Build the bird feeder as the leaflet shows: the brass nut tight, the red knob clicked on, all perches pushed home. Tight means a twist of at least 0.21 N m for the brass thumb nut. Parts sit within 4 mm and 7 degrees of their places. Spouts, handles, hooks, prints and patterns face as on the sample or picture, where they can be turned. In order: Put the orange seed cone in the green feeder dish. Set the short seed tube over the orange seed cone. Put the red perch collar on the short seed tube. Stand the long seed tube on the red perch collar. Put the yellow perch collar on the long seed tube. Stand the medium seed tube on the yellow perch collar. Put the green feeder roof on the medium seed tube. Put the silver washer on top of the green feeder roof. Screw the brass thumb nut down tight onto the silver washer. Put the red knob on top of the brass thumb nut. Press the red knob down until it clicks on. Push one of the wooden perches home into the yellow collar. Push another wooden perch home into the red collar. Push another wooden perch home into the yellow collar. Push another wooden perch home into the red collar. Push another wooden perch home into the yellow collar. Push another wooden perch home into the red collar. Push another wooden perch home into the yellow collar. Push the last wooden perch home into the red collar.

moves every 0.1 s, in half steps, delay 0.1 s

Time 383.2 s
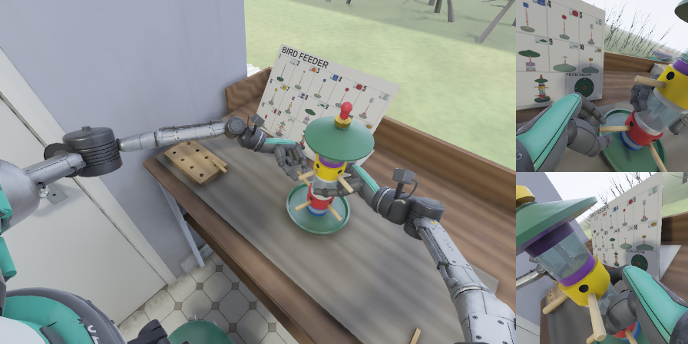C548 R534613347411539523525500597046t516515625i523574625m507578625r490543556l478541551e539563243 L524628367547560435420497440010t515471625i516436625m506456568r490459561l479460555e406589351

Rt499507499r500499501l500500501 L503506492472498490500m500500502r500500502l500500502
Ri500497500m500496500 L503508492475498490500m500500502r500500502
L503504494482498492500r500500502
L502500496490498495500m500500502r500500502l500500501
Lm500500502r500501501
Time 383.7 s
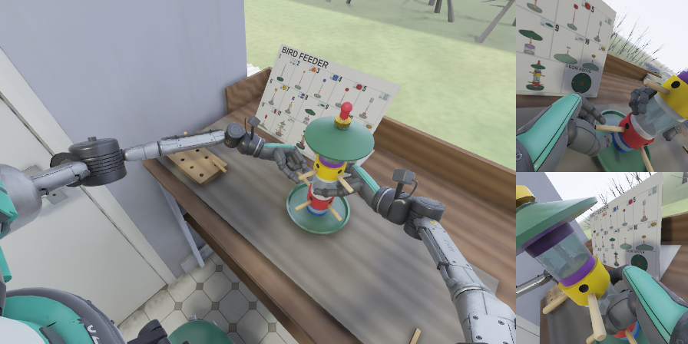C548 R534613347411539523525500597046t516515625i524574625m507578625r490542557l478541552e539562243 L525629365552543426421492440009t515470625i515436626m507456572r490459565l478460558e407594348

L500500500r500501501
Lm500500502l501501501
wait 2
L500500497497500500500
L500500494
L500500494
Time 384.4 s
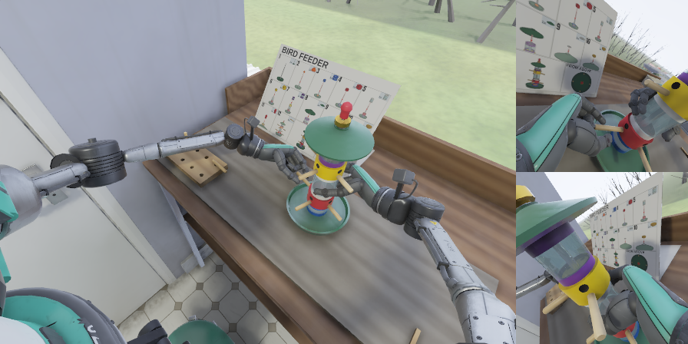C548 R534613347411539523525500597046t516515625i524574625m507578625r490542557l478541552e540562243 L525629365552541425421491440009t515470625i515436626m507457575r490460566l479461560e407595348

L499500496
L499500496499498499500
hold
hold
hold
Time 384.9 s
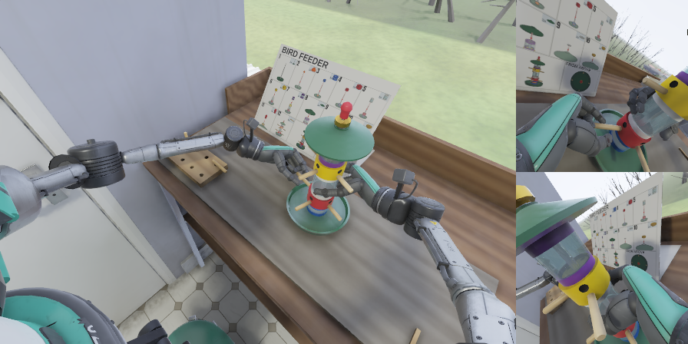C548 R534613347411539523525500597046t516515625i524574625m507578625r490542557l478541552e540562243 L525629364553540425421491439009t515470625i515436626m507457575r490460566l479461560e406596348

Lt502497500i501503500
hold
Lt502497500
Lt501496500i501504499
Lt501496500
Lt501496499
Lt501495499i501503499
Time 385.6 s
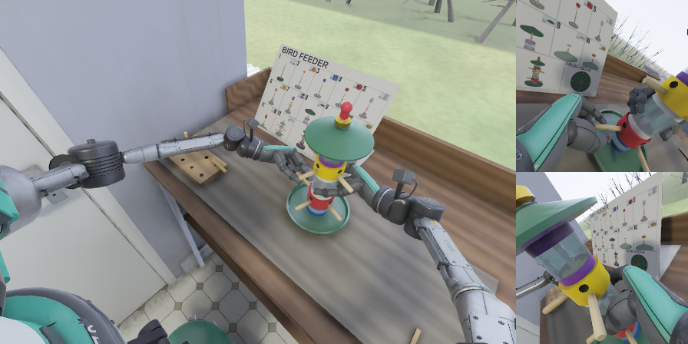C548 R534613347411539523525500597046t516515625i524574625m507578625r490542557l478541552e540562243 L525629364553540426421491439002t517465625i517440625m507457575r490460566l479461560e406596348

Lt501495499i501503499
hold
hold
Lt501495499
Lt501494498
Li500503499
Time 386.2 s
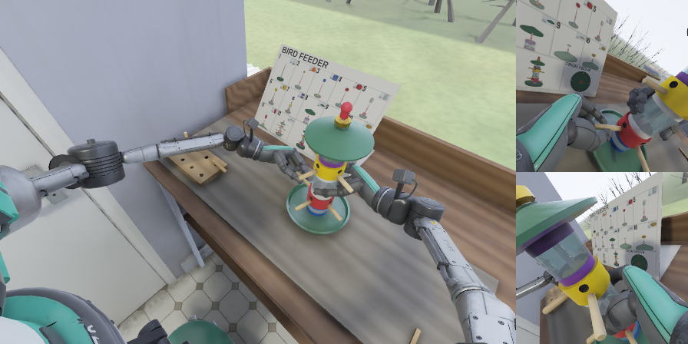C548 R534613347411539523525500597046t516515625i524574625m507578625r490542557l478541552e539562243 L525629364553540425421491439000t518462624i517440625m507456575r490460566l479461560e406596348

Lt501495499
L503500500501502499500
L504500499502502496500
L506500497
L504500496500500497500
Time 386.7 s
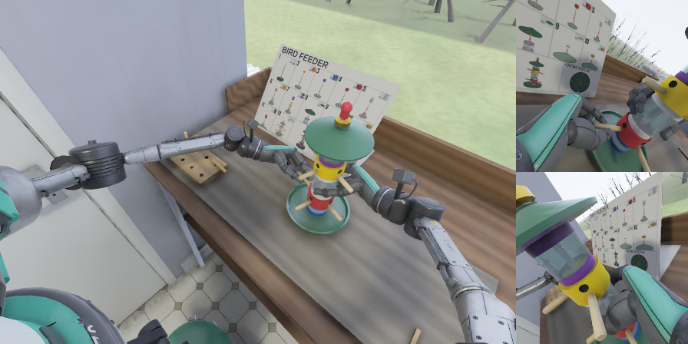C548 R534613347411539523525500597046t516515625i524574625m507578625r490542557l478541552e539562243 L525629364553540425421493440000t518461624i517440625m507457574r490460566l479461560e406596347

L505500493t502496499
Lt503496499
hold
hold
R499500501 L505502490
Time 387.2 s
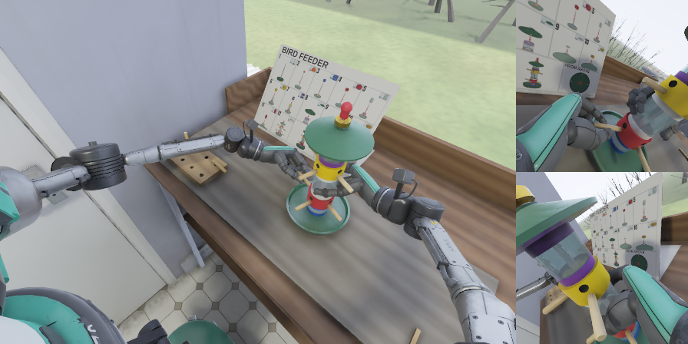C548 R534613347411539523525500597046t516515625i524574625m507578625r490542557l478541552e540562243 L526629364554540426421494439000t520462625i517440625m507456574r490460566l479461560e407597347

R497502503 L506502489499498499500
R497502503 L508502485
R496502504 L511502482
R495502507m500498499 L515502478t500495499
R494500508501500501500 L518504473
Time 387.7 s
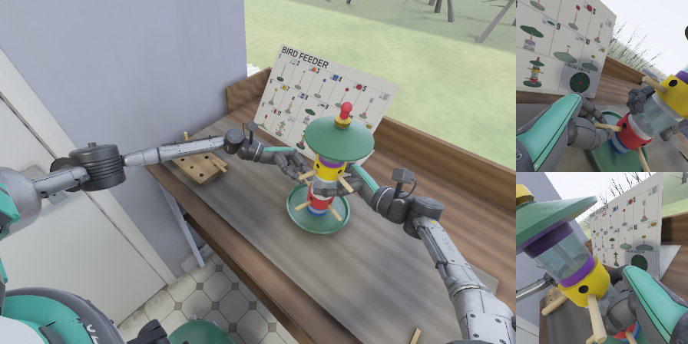C548 R534613347411539523526500597046t516514624i524573625m507576625r490542557l478541552e539563243 L526629363555539426422494438000t520462625i517441625m507456572r490460566l479461560e406597347

R494500508 L518504473t499495498
R493500507i500501500 L517504471i500502499
R493500507 L517502471t498494498i500501500
Rt500511499m499500500 L517502471m500500502
R493500507 L517502471
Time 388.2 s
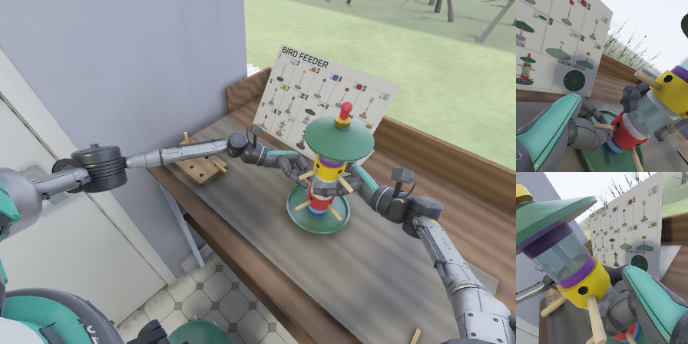C548 R534613348411539524526500597047t516512624i523573625m507575624r490542557l478541552e539563244 L529630360555539426422494438000t520463625i517441625m507456572r490460566l479461560e407598346

R491500508 L517502471t500494499
L517502471i500502499
Rr500500502 Lt502493498
R491500505 Lt503493498m500500503
Lt504493498
Lt504494499i501502500
R501500499500500500500 L501500499500500500500
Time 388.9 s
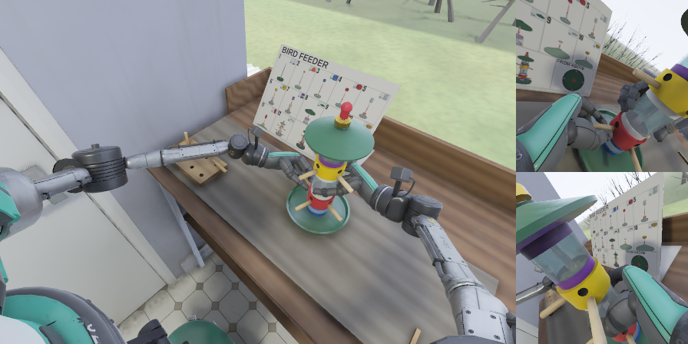C548 R534614348411539524526500597049t516510624i523573625m506575624r490542556l478541552e539563244 L529630359556539427422494438000t519464625i517443624m507455568r490460566l479461560e407598346

hold
Lt501493498
Li500503499
Lt499493498
Lt499494498
L500498503t500497500i500501500m500500501
R500500500 L494498514t501500500i500499500
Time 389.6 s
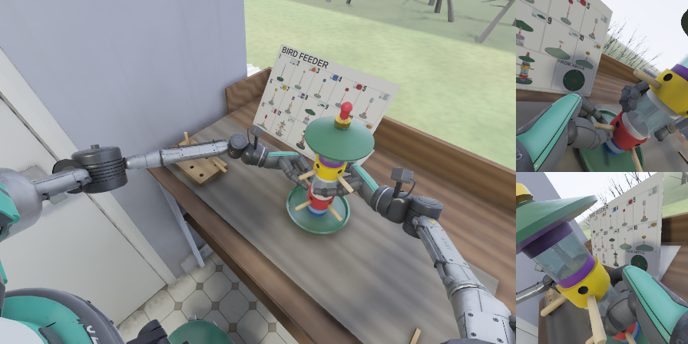C548 R534614348411539524526500597047t516512624i523573625m506576624r490543558l478541552e539563244 L529630359556539427422494438000t519464626i518443625m507456570r490460566l479461560e407598346

L482496530503500503500t501501500i500499500
R501498499 L467496549507500505500t501502500i500498500m500500499
R501498499 L454492553512500510500t500503500i500498500
R501498499501500501500m500498500 L448494544522500518500t500504500i500496500
L448492529531500526500t498506499i499495500m500500502
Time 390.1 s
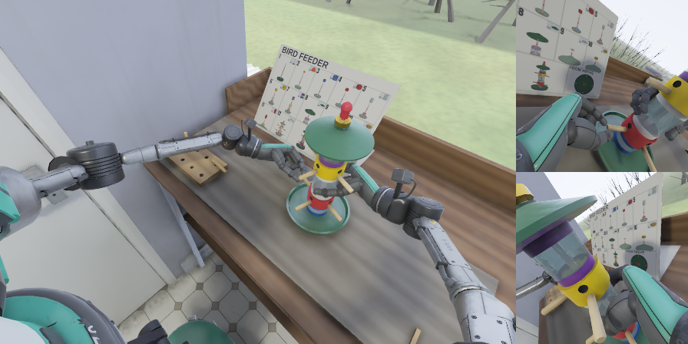C548 R534614347411539524526500597046t517514624i523573625m506577625r490543558l478541552e539563243 L523629368554545428422494438003t519466626i517440625m507455570r490460566l479461560e404596348

Rt498509499 L447492516538500530500t497504499m500501503e450432532
L446492509541500533500t497502499i498499500m499501503
L446494506542500535500m499501502
L446496506542500535500
L447494507542500535500m500500501
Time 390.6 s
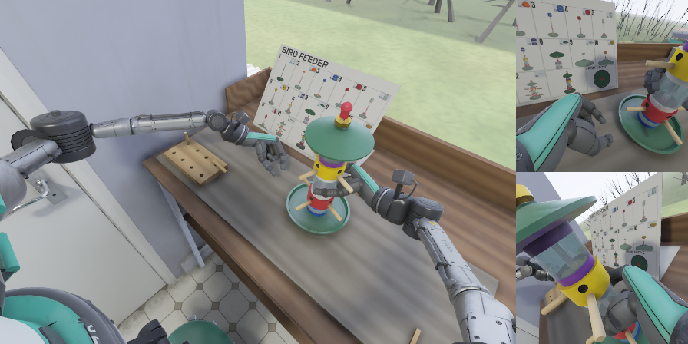C548 R534614347411539524526500597046t517514624i523573625m506577625r490543558l478541552e539563243 L508629374538578450424495435010t516471625i516436625m506457573r490460566l479461560e392580355

L449496506541500536500t499500500
L449496506542500537500
L449498506544500536500
L449498506542502535500
L449500506542502535500
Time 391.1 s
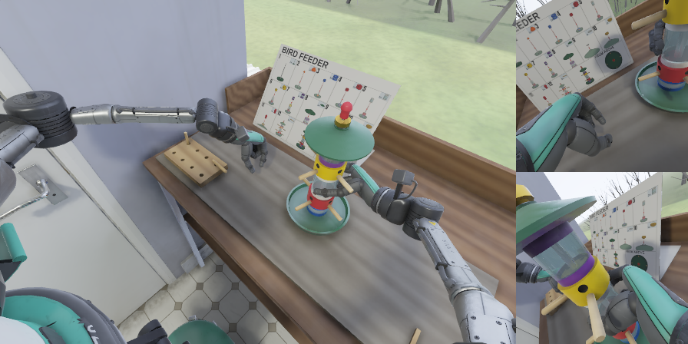C548 R534614347411539524526500597046t516514624i523573625m506577625r490543558l478541552e539563243 L493628377509598484426496433009t515471625i515436625m506457574r490460566l479461560e386571356

L449500506542500535500e503482503
L447502505542500537500
L447502505542500537500
L452506503539500534500
L456508505537500531500
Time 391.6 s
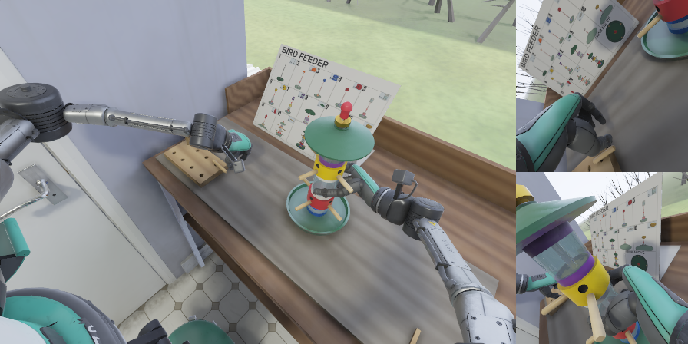C548 R534614347411539524526500597046t516514624i523573625m506577625r490543558l478541552e539563243 L478628380478595522427499432009t515471625i515436625m506457574r490460566l479461560e386567357

L466514504529500525500
L476518503520500517500
L487518501511500509500
L494514500504500504500
L499510499
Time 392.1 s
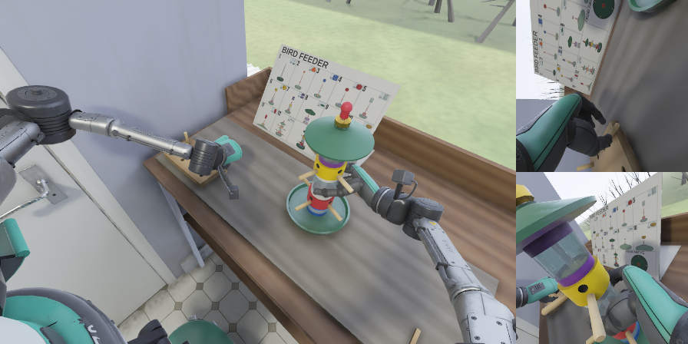C548 R534614347411539524526500597046t516514624i523573625m506577625r490543558l478541552e539563243 L469631382461582542427501431009t515471625i515436625m506457574r490460566l479461560e388569357

hold
hold
hold
L499506501
L497510503
L496514504
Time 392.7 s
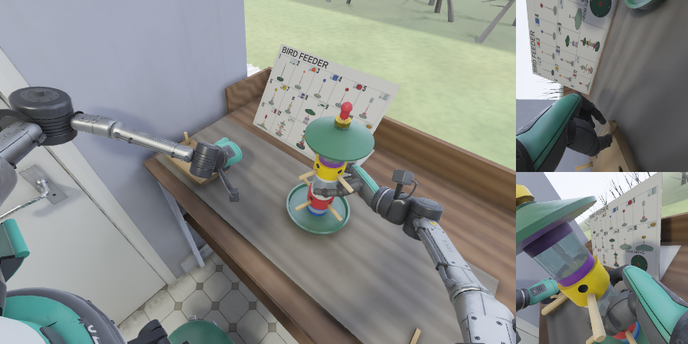C548 R534614347411539524526500597046t516514624i523573625m506577625r490543558l478541552e539563243 L469633381460581542427500431009t515471625i515436625m506457574r490460566l479461560e389570357

L496514501
L494510500
L496506498
L497504497
hold
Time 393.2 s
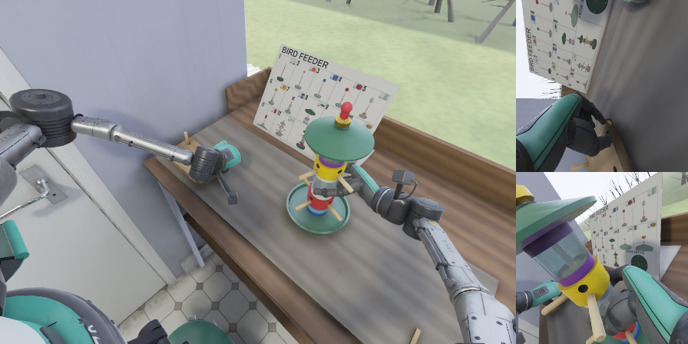C548 R534614347411539524526500597046t516514624i523573625m506577625r490543558l478541552e539563243 L468636382460581542427500431009t515471625i515436625m506457574r490460566l479461560e388571357

hold
hold
Lt502496500i501501500
hold
Lt502496500
Rt499509499 Lt502496499i501502500
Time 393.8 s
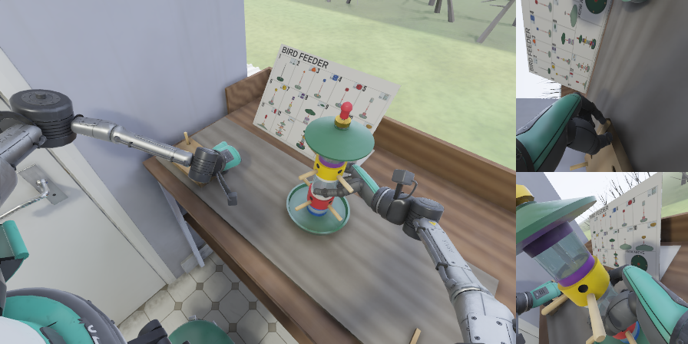C548 R534614347411539524526500597046t516514624i523573625m506577625r490543558l478541552e539563243 L468636382460581542427500431006t517468625i516437625m506457574r490460566l479461560e388571357

Lt501495499
hold
Lt501497500i501502500
Lt501497500
Lt501497500
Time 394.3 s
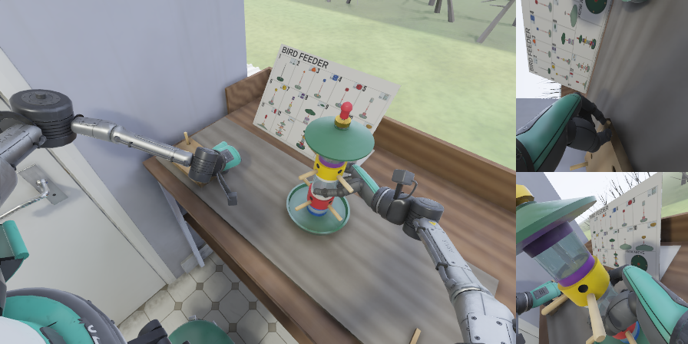C548 R534614347411539524526500597046t516514624i523573625m506577625r490543558l478541552e539563243 L468636382460581542427500431000t518463624i518439625m506457574r490460566l479461560e388571357

Lt500496499
Lt501495499i501502500
Rm500497499 Lt501494498
hold
L500496500t501494498
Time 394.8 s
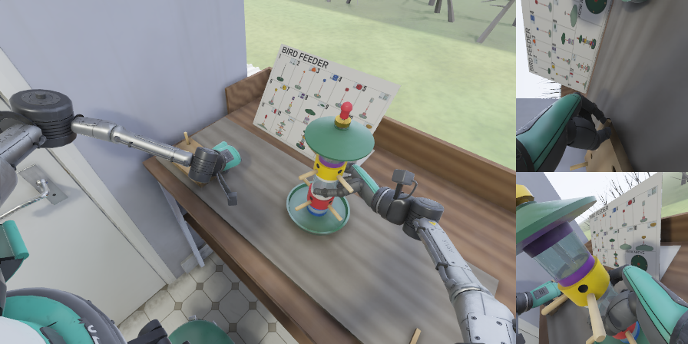C548 R534614347411539524526500597046t516514624i523573625m506576625r490543558l478541552e539563243 L468636382460581542427500431000t519459624i519438626m506457574r490460566l479461560e388571357

L500492500
L499484501496498493500
L496476504491496484500
L493470507483492475500
L490466509479490468500e444476492
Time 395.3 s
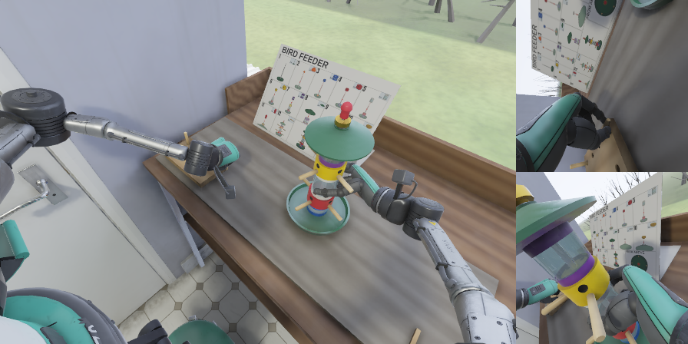C548 R534614347411539524526500597046t516514624i523573625m506576625r490543558l478541552e539563243 L467633382466586538429503430000t519458623i519437626m506457574r490460566l479461560e385570356

L485466511475488461500
L487466512472488458500
L485470511471488456500
L485474511472486455500
L484480512472486455500
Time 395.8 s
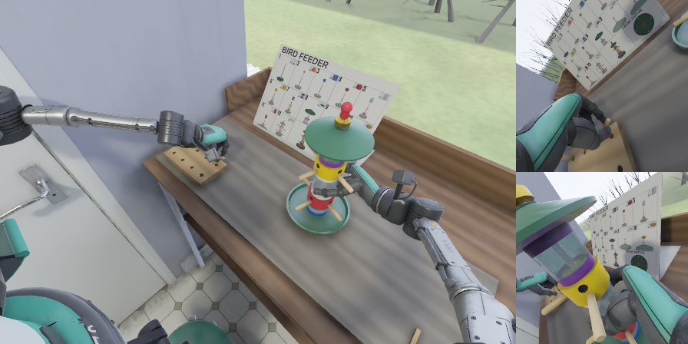C548 R534614347411539524526500597046t516514624i523573625m506576625r490543558l478541552e539563243 L465625384498599514439510421000t519458623i519437626m506457574r490460566l479461560e368565352

L487484512471486456500
L487486512471486456500
L485490511471488456500
L485496511472488455500
L485504511472486455500
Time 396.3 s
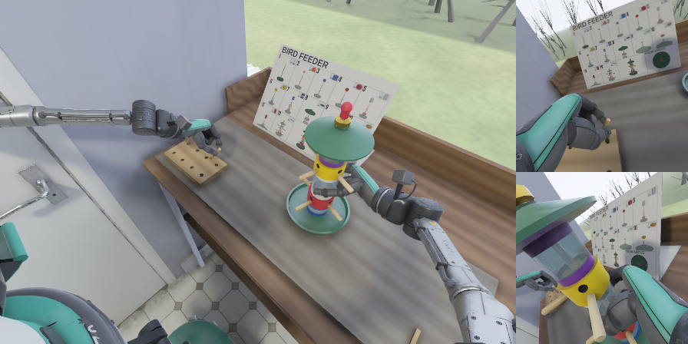C548 R534614347411539524526500597046t516514624i523573625m506576625r490543558l478541552e539563243 L463621386537592491453510412000t519458623i519437626m506457574r490460566l479461560e354563345

L485508511471486456500
L485512511472488458500
L487514509475488461500
L488512505479490465500
L494508503484492474500
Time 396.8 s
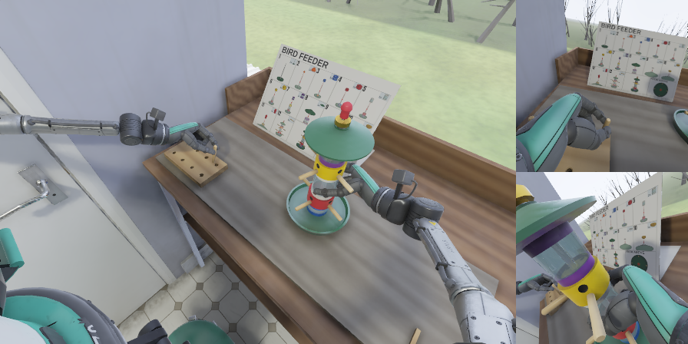C548 R534614347411539524526500597046t516514624i523573625m506576625r490543558l478541552e539563243 L460623388570568478467504406000t519458623i519437626m506457574r490460566l479461560e348563340

L497506503489494483500
L499502501
hold
L500500500500500500500
hold
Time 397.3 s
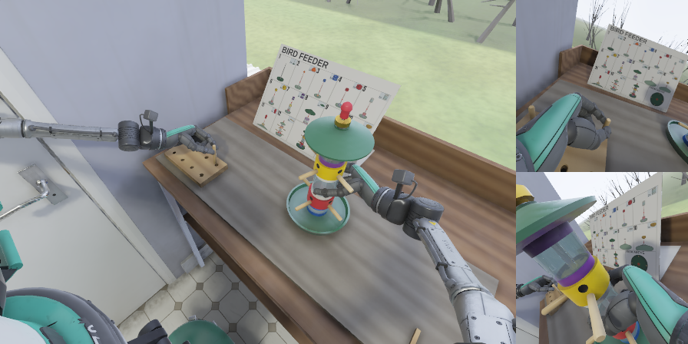C548 R534614347411539524526500597046t516514624i523573625m506576625r490543558l478541552e539563243 L460624389578558476470501405000t519458623i519437626m506457574r490460566l479461560e347563340

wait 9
L499500499
hold
hold
hold
hold
hold
hold
Le500498500
Le500498500
Le499500501
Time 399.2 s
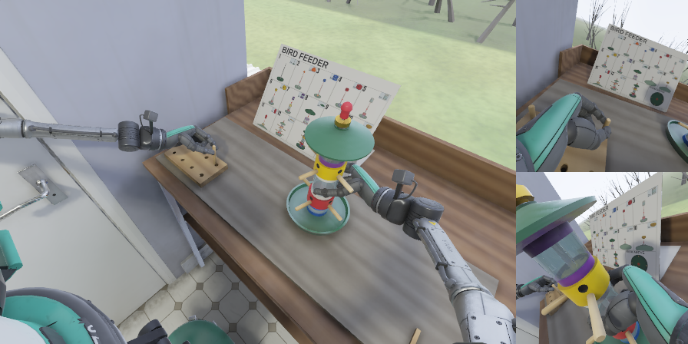C548 R534614347411539524526500597046t516514624i523573625m506576625r490543558l478541552e539563243 L460624389578558476470501405000t519458623i519437626m506457574r490460566l479461560e348563340

Le500500500
Le499500499
Le499498499
Le500500500
Le505482506
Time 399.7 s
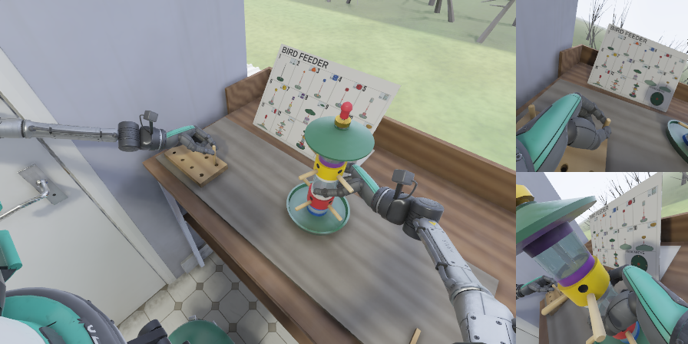C548 R534614347411539524526500597046t516514624i523573625m506576625r490543558l478541552e539563243 L460624389578558476470501405000t519458623i519437626m506457574r490460566l479461560e348563340

L503502497501500499500e501502501
L508504490503502494500e503504503
Re500500500 L500504494506500492500e491530490
Re500500500 L490508495509500489500e480550475
L489510494511500485500e473576462
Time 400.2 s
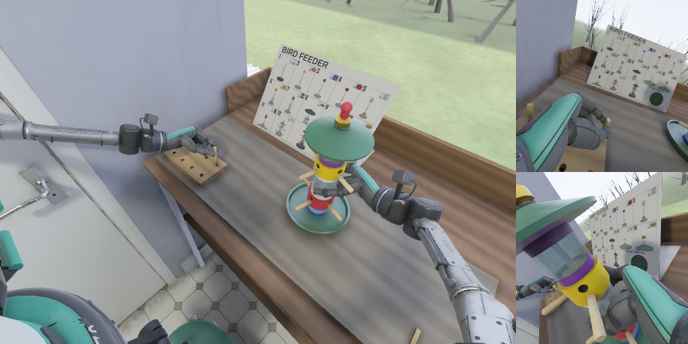C548 R534614347411539524526500597046t516514624i523573625m506576625r490543558l478541552e539563243 L460625388579558478470504405000t519458623i519437626m506457574r490460566l479461560e348564340

Re500502500 L496510493509502483500e475586461
Re500502500 L502512493e480590464
Re500500500 Le484588468
Re500500500 Le489580473
Re500500500 Le490578474
